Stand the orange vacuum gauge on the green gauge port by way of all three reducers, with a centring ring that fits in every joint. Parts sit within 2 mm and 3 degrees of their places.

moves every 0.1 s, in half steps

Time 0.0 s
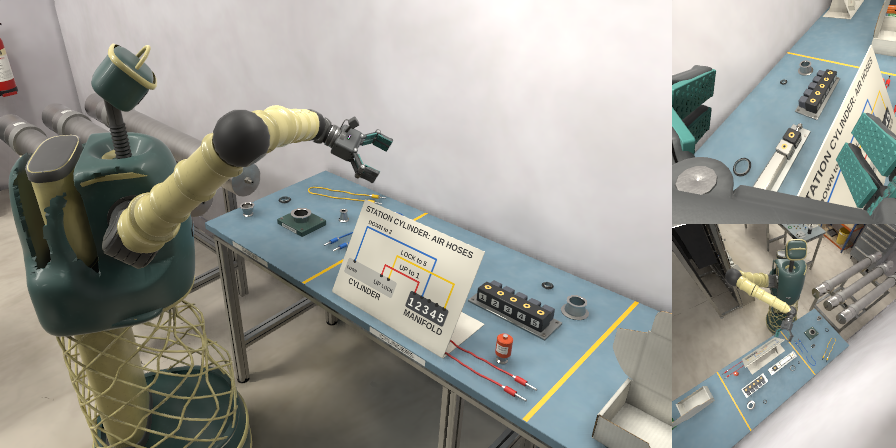C530 R527675637589543483464540416112e448615535

hold
R499502502497496501500
R499504502493490506500
R500508500490482509500
R500512500489474513500
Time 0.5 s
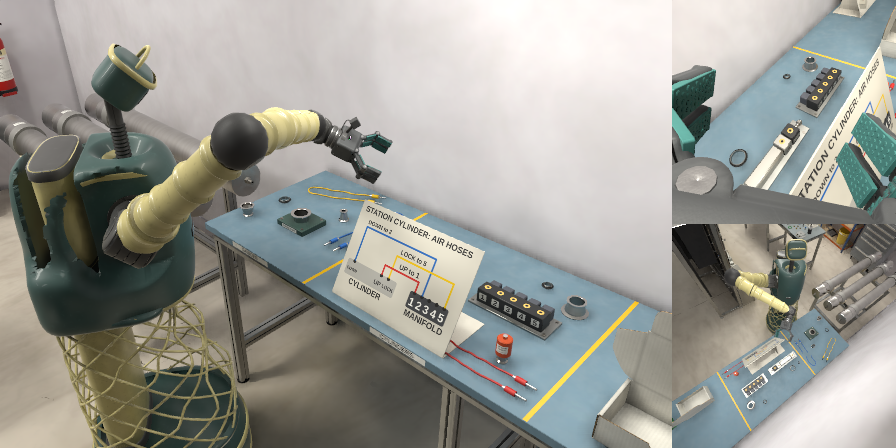C530 R527676637588547489471534410112e447615532

R499514502486470516500
R499514502486470516500
R499514504486468516500
R497514501486468516500
R498514499486470516500
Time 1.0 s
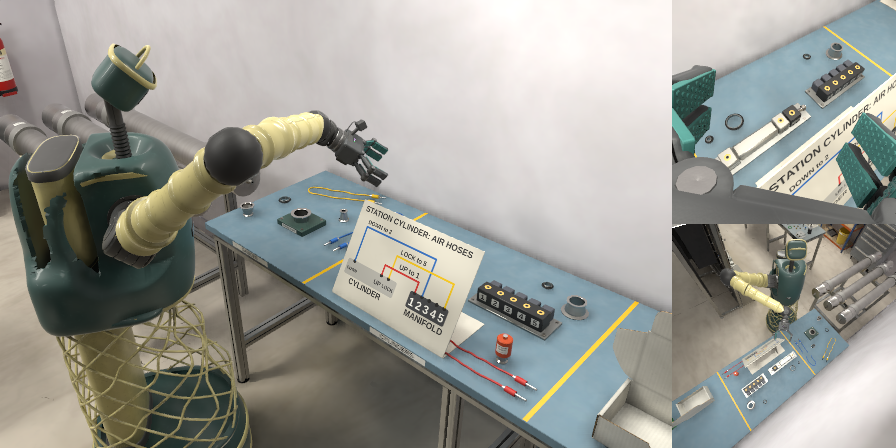C530 R527680637581559506495518402112e445619523

R500514500486470516500
R499514504483468517500
R497514501483468517500
R497514501486470516500
R499512502488472515500
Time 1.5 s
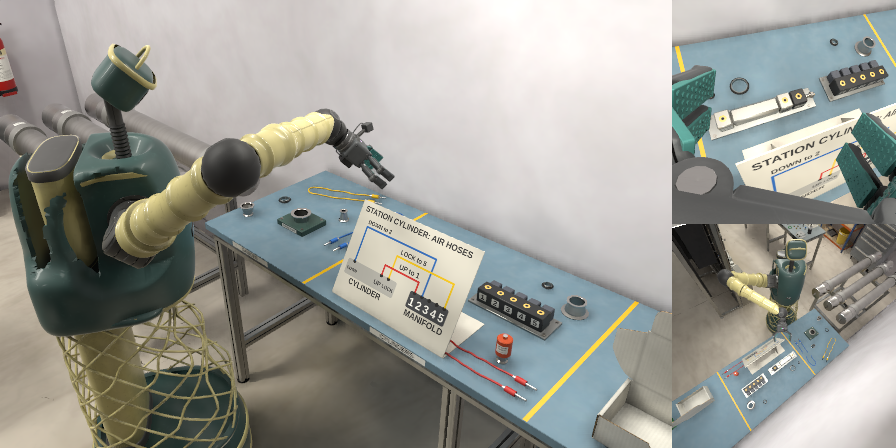C530 R527684637568572518522504402112e444623517

R499512502489476513500
R499508502492482510500
R497504501495490507500
hold
hold
hold
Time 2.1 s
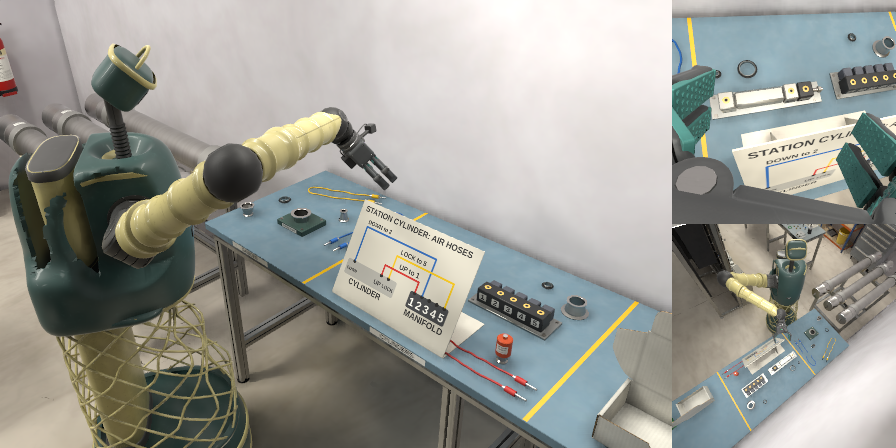C530 R526685637561577521532500405112e445625516

R500496500
R500490500e503496499
R499482502e503486499
R499474502e502472501
R499466502e500464500
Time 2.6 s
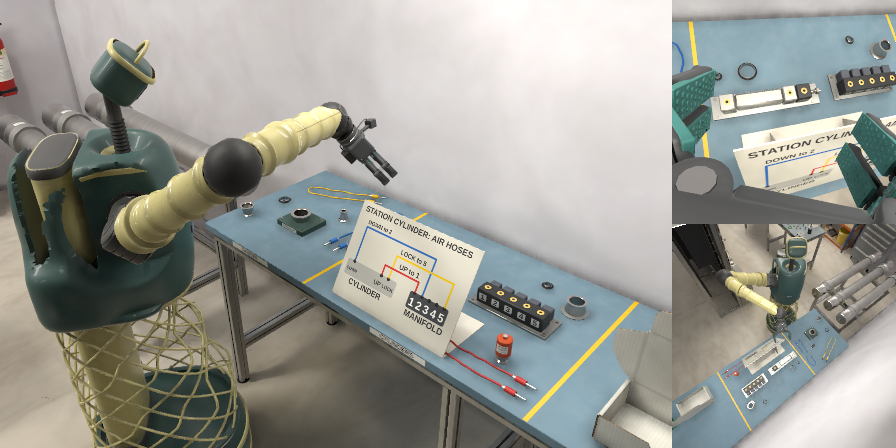C530 R526681637561577521532500405112e445622516

R499456502e498460499
R500450500e496458499
R500450500e498458499
R500456500e500458500
R499462502e500460500
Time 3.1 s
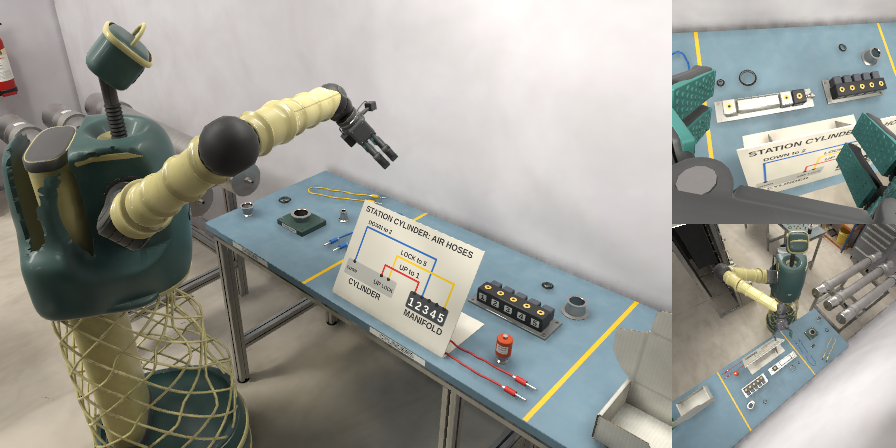C530 R526669637561577521532500405112e445611515

R499460502e500460500
R499460502e500460500
R500460500e501460498
R500458500e501458498
R500456500e498456499
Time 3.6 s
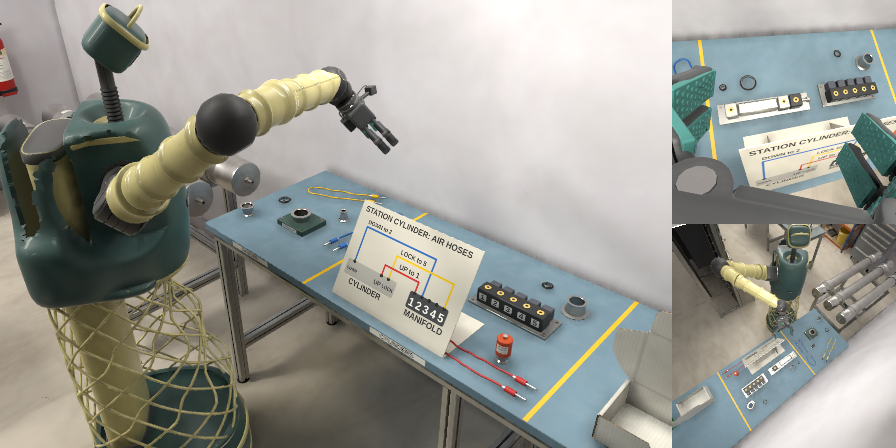C530 R527658637561577521532500405112e445600515

R499458502e498458499
R499460502e500460500
R499460502e501460498
R500458500e501458498
R500456500e498456499
